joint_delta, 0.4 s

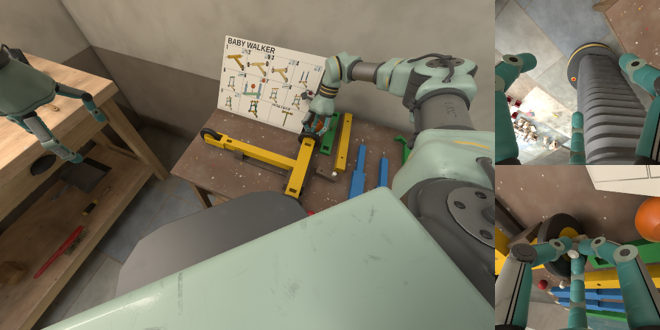R joints 79 58 -103 65 -100 96 -101, 459 -453 71, -25 23 -94, -27 -95 -16, 12, tips 0 -16 146, 9 5 144, -14 8 146. L joints 102 45 -81 108 -124 130 -35, 455 218 349, 0 0 -100, 60 -80 0, 104, tips 0 61 147, 52 -30 147, -52 -30 147. Torso joints 389. Base. Camera 89 -26 648, 48 -19 -86, -37 -93 0

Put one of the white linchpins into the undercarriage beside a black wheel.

R500500500501500499501510t500495500i505503501m496502500 L500500500500500500500501i500500500m500500500 B500500500
